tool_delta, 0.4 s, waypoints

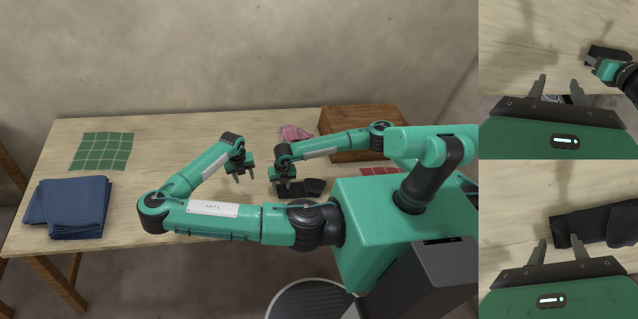R 220 1129 878, 8 100 1, 99 -8 14, 50. L 55 1010 824, 26 97 4, 96 -26 14, 51. Base. Camera 1169, 3 74 67, 100 -3 0

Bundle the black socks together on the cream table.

R500499525500500500500 L500500500
